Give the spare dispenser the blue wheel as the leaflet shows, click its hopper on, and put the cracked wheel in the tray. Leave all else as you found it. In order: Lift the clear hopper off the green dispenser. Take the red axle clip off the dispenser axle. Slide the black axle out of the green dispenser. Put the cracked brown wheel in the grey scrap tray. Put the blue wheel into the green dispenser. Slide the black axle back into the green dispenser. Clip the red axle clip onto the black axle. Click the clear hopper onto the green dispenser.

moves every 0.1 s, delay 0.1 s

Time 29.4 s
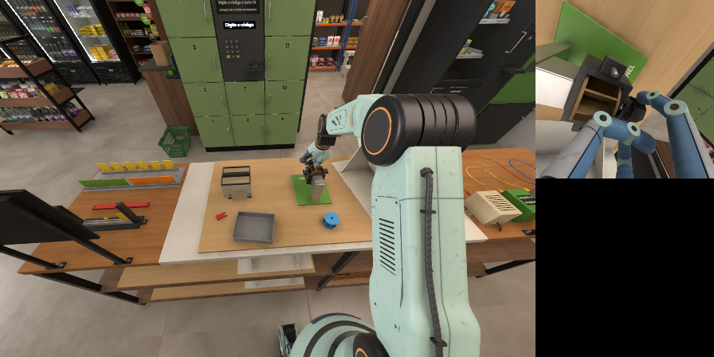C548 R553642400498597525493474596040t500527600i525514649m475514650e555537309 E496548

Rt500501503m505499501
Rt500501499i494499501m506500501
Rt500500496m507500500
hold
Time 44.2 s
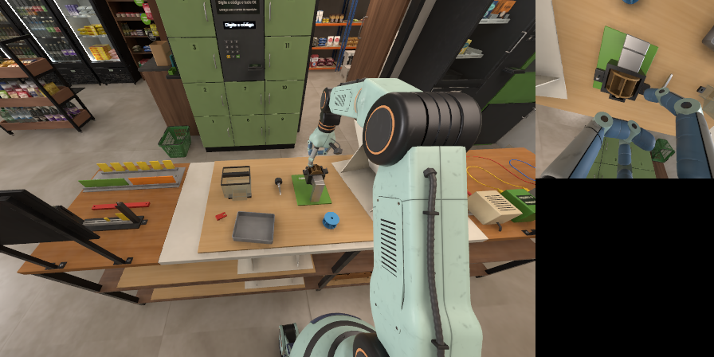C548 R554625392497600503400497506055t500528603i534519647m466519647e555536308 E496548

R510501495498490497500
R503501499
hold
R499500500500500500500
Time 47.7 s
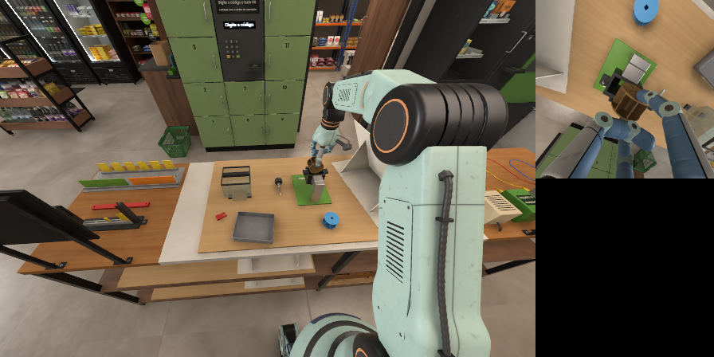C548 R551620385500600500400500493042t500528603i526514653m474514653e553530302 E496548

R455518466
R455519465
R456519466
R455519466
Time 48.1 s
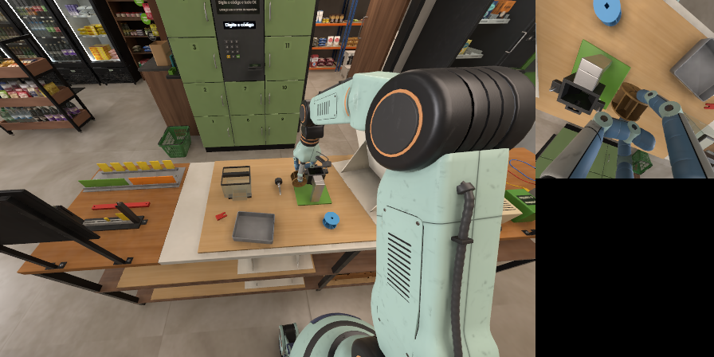C548 R531629370501600500400501493042t500529603i526514653m474514653e546524294 E496548

R455519466
R455519465499499501500
R455519465
R456519466500500501500
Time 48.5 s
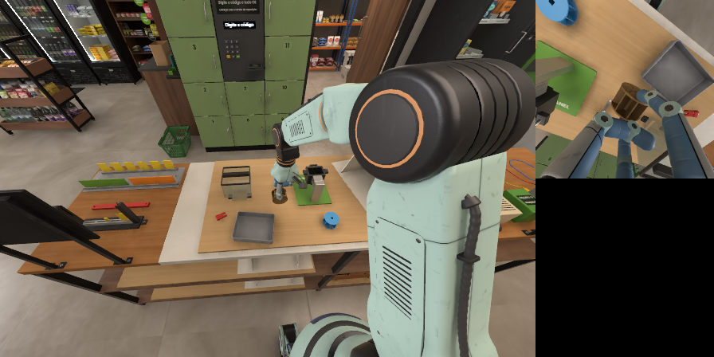C548 R512637354501600500400501492042t500528603i526514653m474514653e539523289 E496548

R456519467
R457518468
R465515473
R475511480
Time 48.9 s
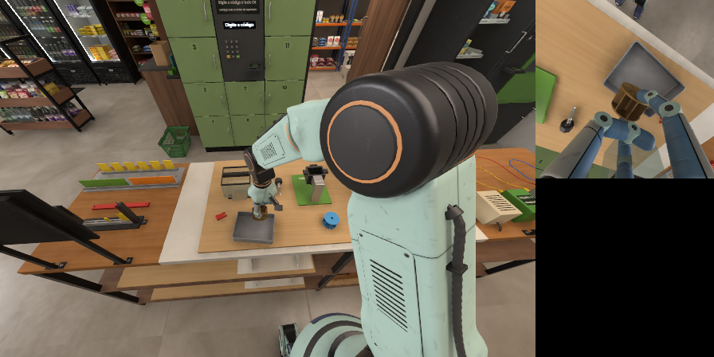C548 R495645341501600500400501492042t500528603i526514653m474514653e531523287 E496548

R487505490
hold
R500500500
hold
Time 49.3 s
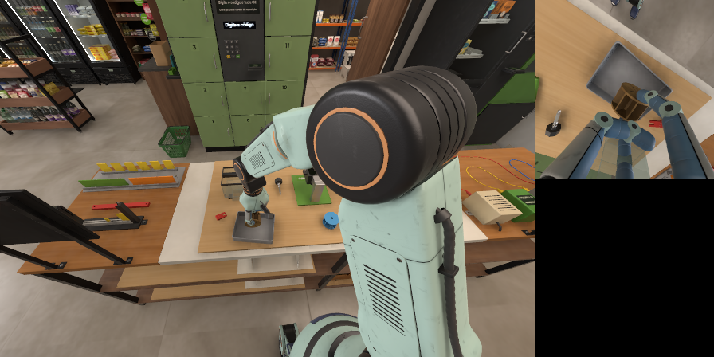C548 R491646338500600500400500492042t500529603i526514653m474514653e529524286 E496548

R500502500
R502513499
R503525499
R503527499
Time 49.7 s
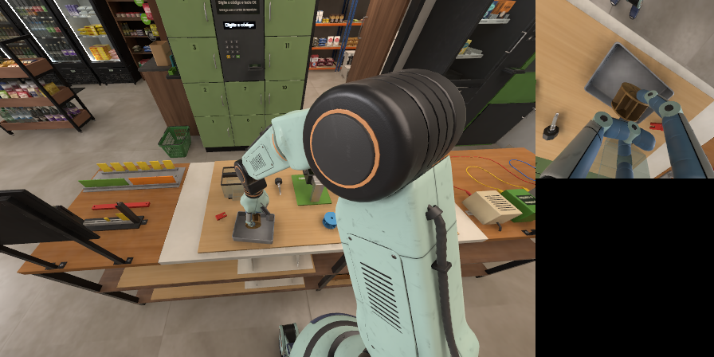C548 R491650338500600500400500492042t500528603i526514653m474514653e528524288 E496548

R501521499
R500511499
hold
hold
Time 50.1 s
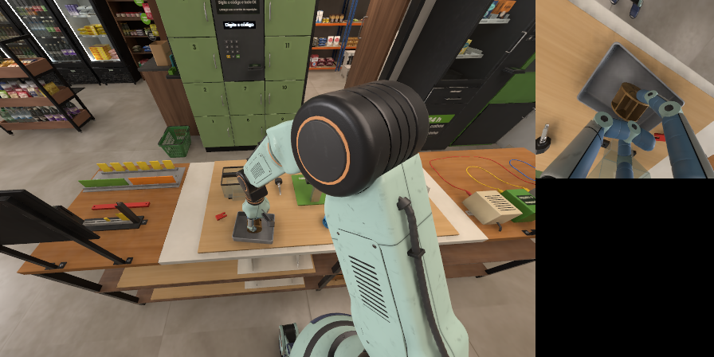C548 R492657338500600500400500492042t500529603i526514653m474514653e526528292 E496548

hold
Ri504503499m496502499
Rm496503499
Ri504503499m496503499
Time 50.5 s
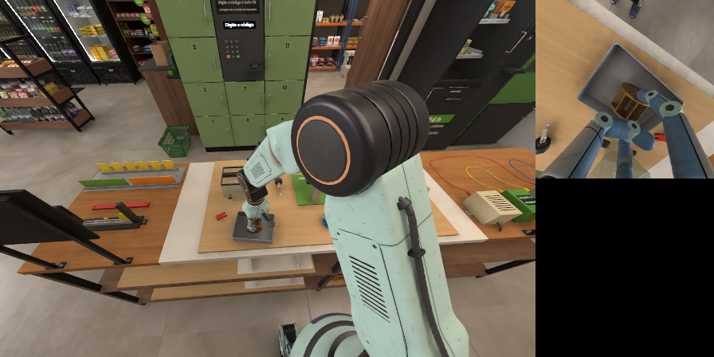C548 R492657338500600500400500492046t500528603i528515652m471516652e526528292 E496548

Ri503502499m497502499
Ri504503499m496502499
Ri504503499m496503499
Ri504503499m497502499
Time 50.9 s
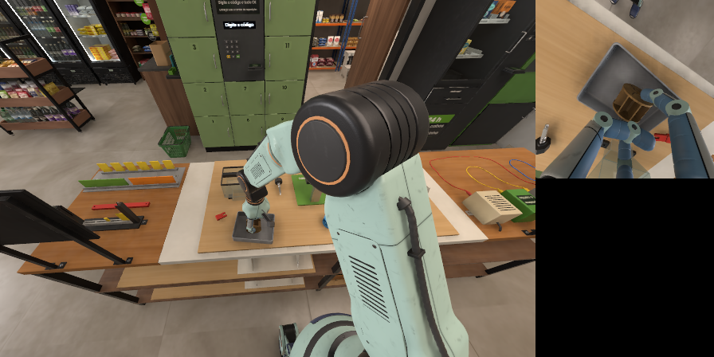C548 R492657338500600500400500492053t500529603i532518651m467519651e526528292 E496548

Ri503502498m498502498
Rm499501498
Ri500500498m500500498
Ri498499498m502499498
Ri497498498m503498498
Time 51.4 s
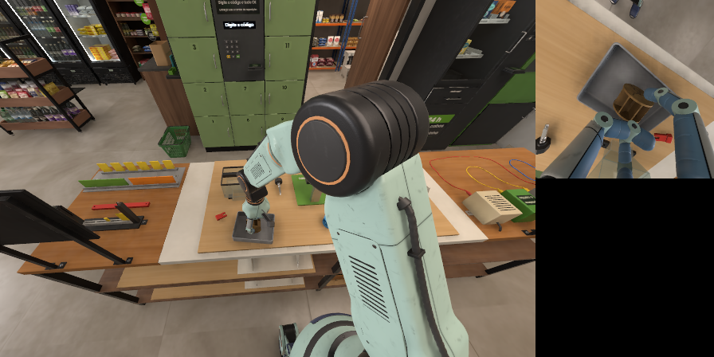C548 R492657338500600500400500492054t500529603i533519648m466519648e526528292 E496548

R501497500
R501484500
R506473500500500497500
R525479501501499486500
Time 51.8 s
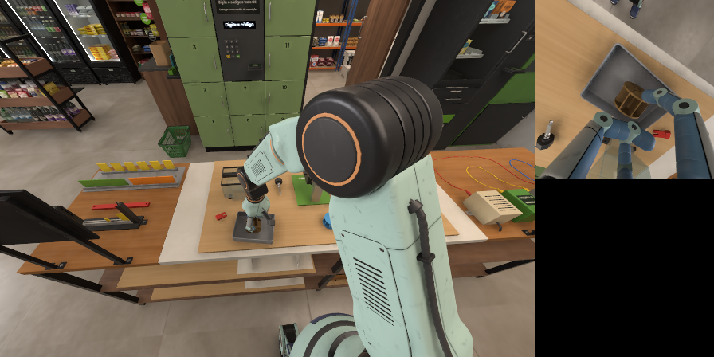C548 R493651338502600500400502492051t500528603i531518647m469518647e528525289 E496548

R545491503502499474500
R555503506503499467500
R559510506504498465500
R560514506504498464500
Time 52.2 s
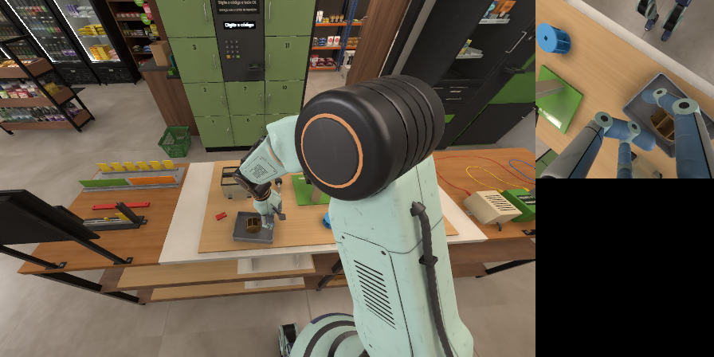C548 R516650339543590504410543491051t500529603i531518647m469518647e525528291 E496548

R561514505505498463500
R561514505505498463500
R558515505504498466500
R546516504503499473500
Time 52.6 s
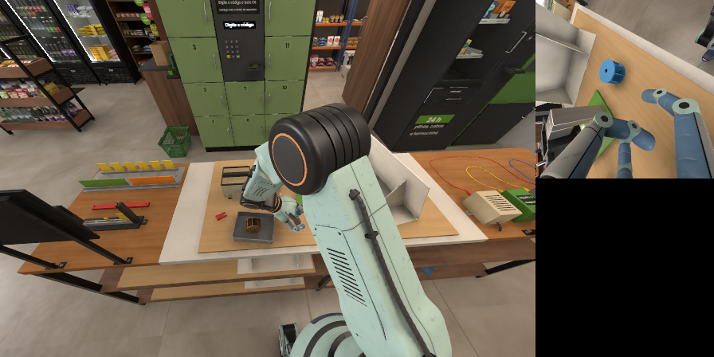C548 R540655342578562510438578493051t500528603i531518647m469518647e519538300 E496548

R531515502502499481500
R515509501501499490500
hold
hold
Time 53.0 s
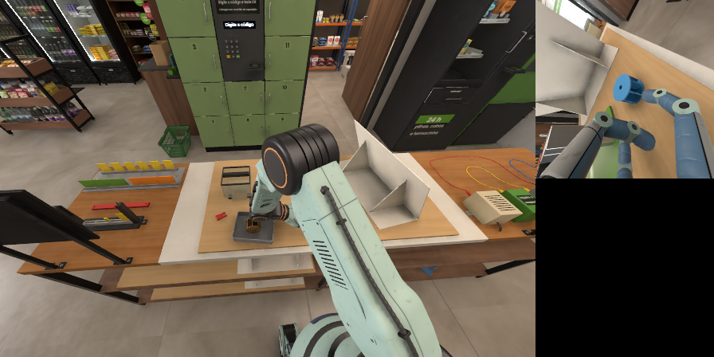C548 R552659343590543512458590494051t500529603i531518647m469518647e516551309 E496548

hold
R507507501500502500500
R513513503500503500500
R516514504500503500500
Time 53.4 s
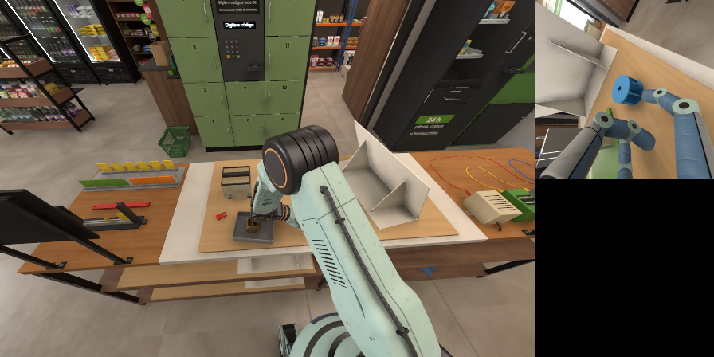C548 R554661343590543510458591495051t500528603i531518647m469518647e517552310 E496548

R517511503
R516509502
R514507502
R509504501
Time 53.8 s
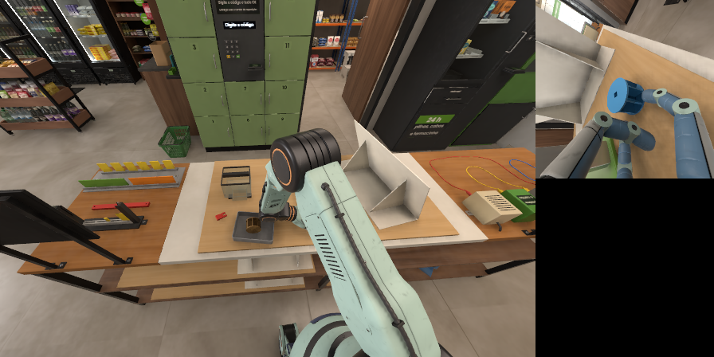C548 R561666344590543509458591496051t500528603i531518647m469518647e521557315 E496548

hold
hold
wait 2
Ri491495500m508495500
Ri492495503m508495503
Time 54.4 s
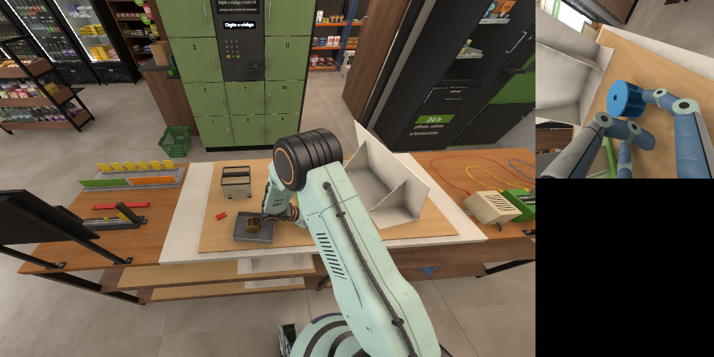C548 R562666344590543509458590496051t500529603i531518647m469518647e521557315 E496548

Ri492495502m508495502
Ri492495502m508495502
Ri490494500m510494500
Ri489494499m511494499
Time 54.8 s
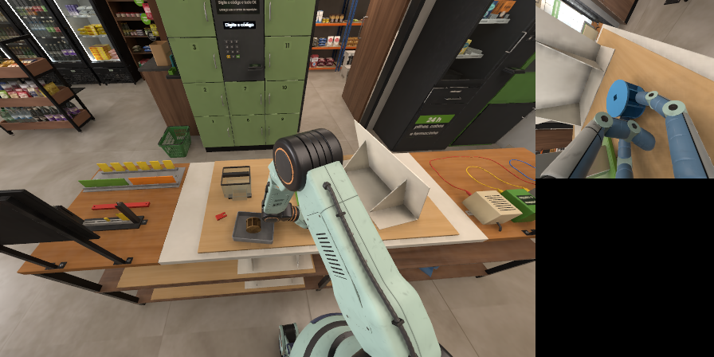C548 R562666344590543509458590496035t500528603i521512649m479512649e521557315 E496548

Ri488493497m513493497
Ri486493495m514494496
Ri485495495m515495495
hold
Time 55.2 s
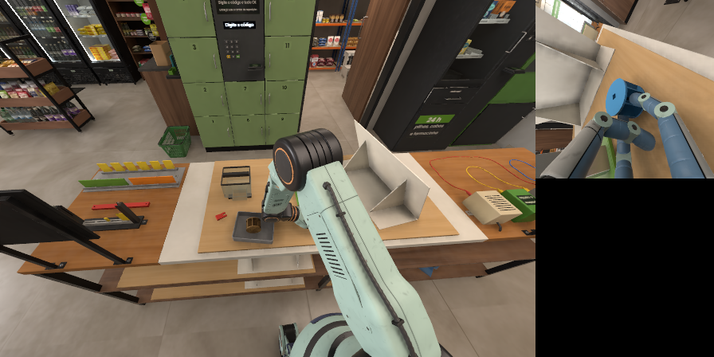C548 R562666344590543509458590496026t500529603i517506650m484506650e521557315 E496548

Ri486498495m514498495
hold
R500498500501501500500
R500487500503504503500
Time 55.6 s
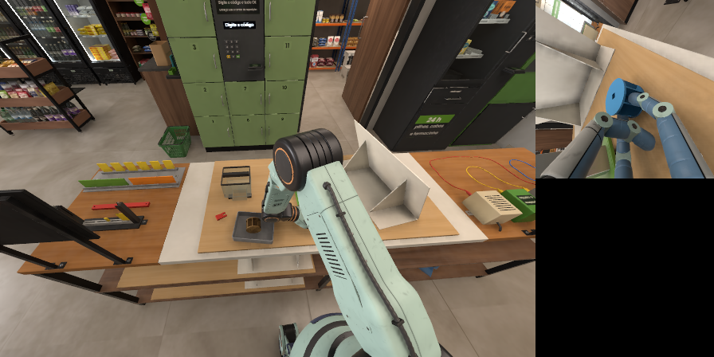C548 R562666344590543509458590496026t500528603i516505650m484506650e521557315 E496548

R500472500506507506500
R501457500509511509500
R501447501511514511500
R501443503513516513500
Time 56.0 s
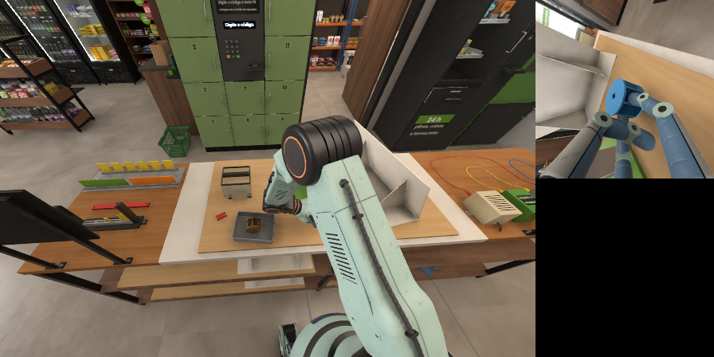C548 R562655344587549504450586508026t500528603i516505650m484506650e526545309 E496548

R500442507514518515500
R499449513515519516500
R498458519516520516500
R497466525517521516500
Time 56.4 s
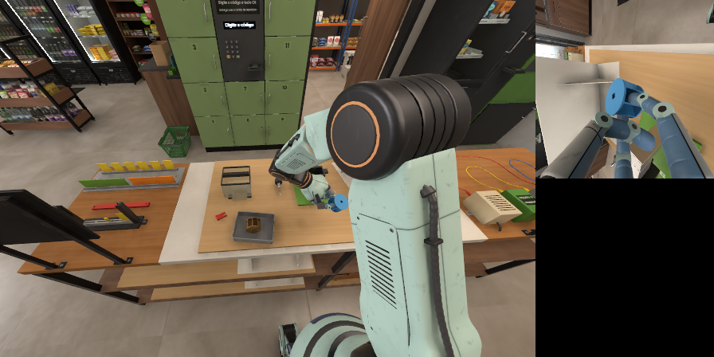C548 R561630348571570495438566543026t500529603i516505650m484506650e540524292 E496548

R497473529517520517500
R496481531516520517500
R495487534517520517500
R495490536517520517500
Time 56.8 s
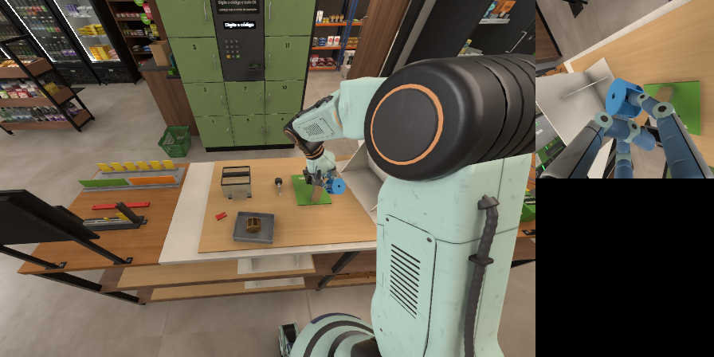C548 R559620361549587495444536575026t500528603i516505650m484506650e546522290 E496548

R495492537517520517500
R495493536517519517500
R494494536517519517500
R494497536517519517500
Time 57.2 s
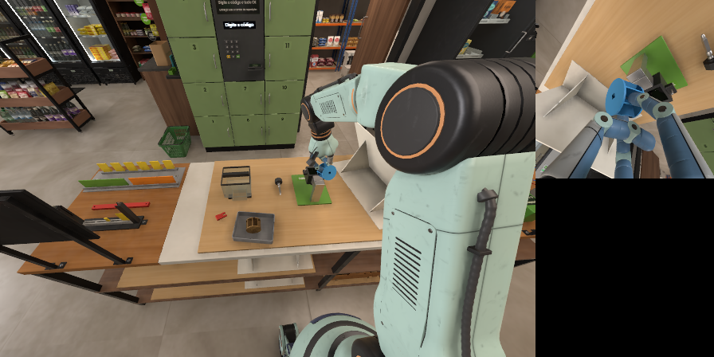C548 R556617375529596505462507592026t500529603i516505650m484506650e549523292 E496548

R495502533516518516500
R497513521511512511500
R499522508
R499517501502501501500
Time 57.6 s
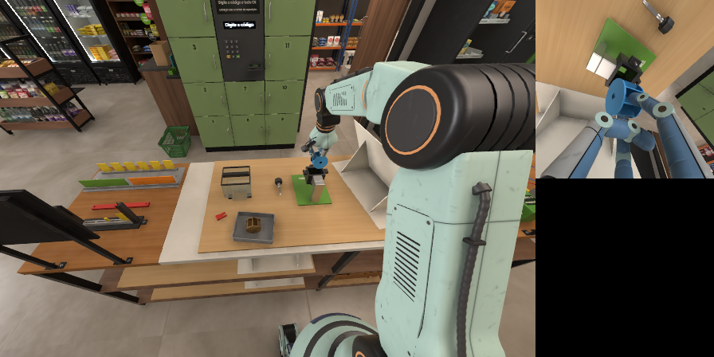C548 R553618389511597520487481597026t500528603i516505650m484506650e552525295 E496548

hold
R500501499
hold
hold
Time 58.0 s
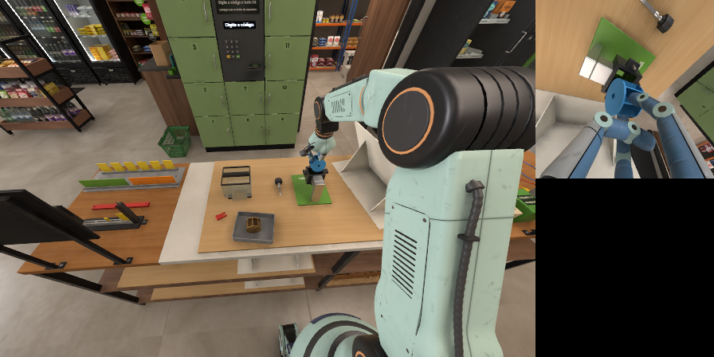C548 R553622389511597522488479597026t500529603i516505650m484506650e552525296 E496548

hold
R500503499501501500500
R500506499503502500500
R500507500
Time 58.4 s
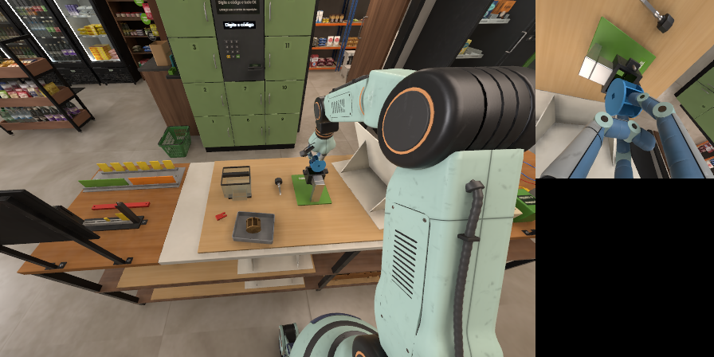C548 R553623389511597523489478597026t500528603i516505650m484506650e552525295 E496548

R500507500
R500505500
R500502501
R500500503
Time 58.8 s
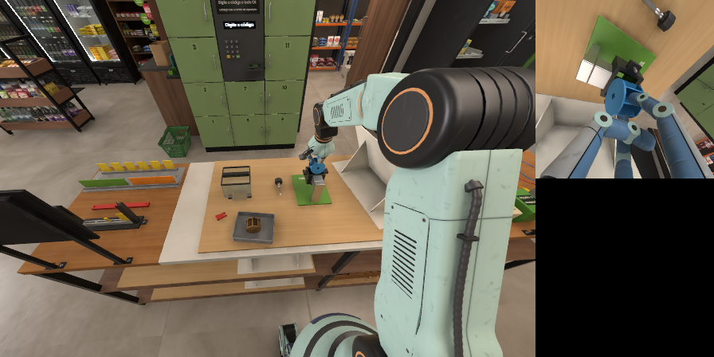C548 R553626389511596524490477597026t500528603i516505650m484506650e552526296 E496548

R499501504
R499502502501500500500
R500503499502500500500
R501504496504500500500
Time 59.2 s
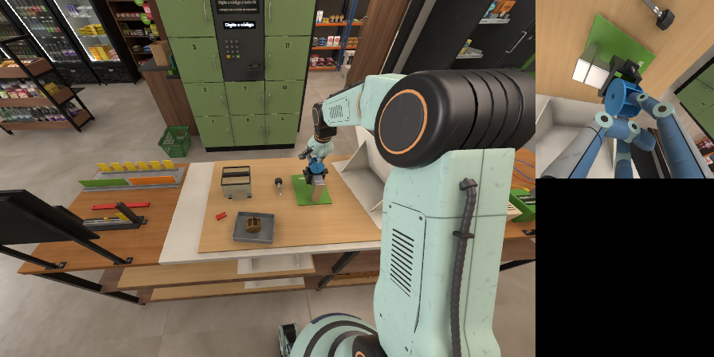C548 R553626390511596525490476597026t500529603i516505650m484506650e552526296 E496548

R501505495506500500500
R500503497
hold
hold
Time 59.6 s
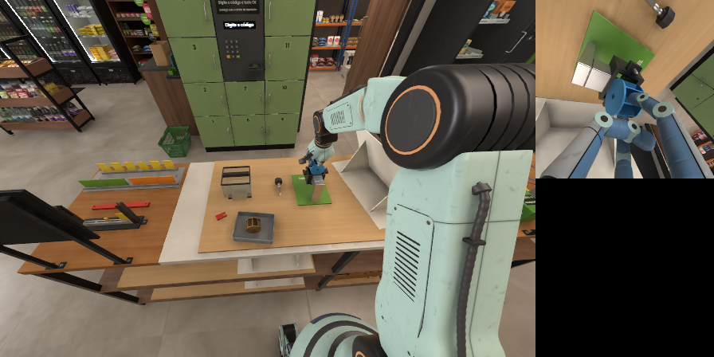C548 R553628389511595530490471595026t500528603i516505650m484506650e552524295 E496548

hold
R500502497505500500500
R500504495510500501500
R500505495
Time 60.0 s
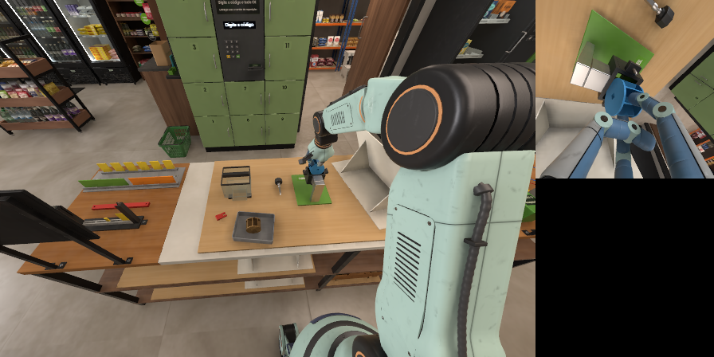C548 R553629388511593535490466593026t500529603i516505650m484506650e552523292 E496548

R500505498502500500500
R500507501
R500507501
hold
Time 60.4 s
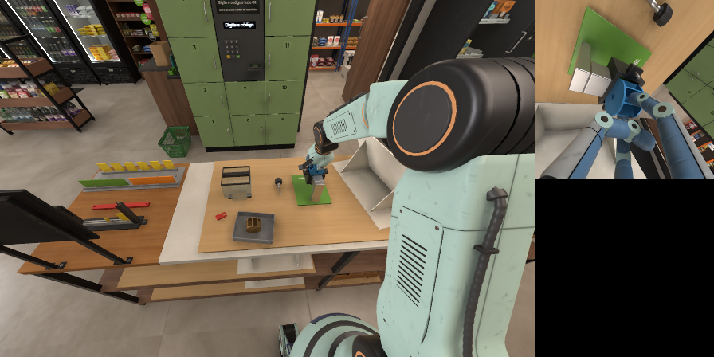C548 R553631388510592539490462592026t500528603i516505650m484506650e552523292 E496548

R500501499
hold
hold
R500505500
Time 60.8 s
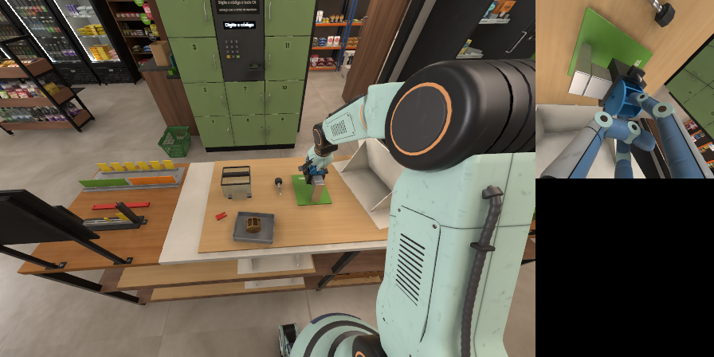C548 R553632388510592539490462592026t500529603i516505650m484506650e552523293 E496548

R500510500
R500511500
R500509500
hold
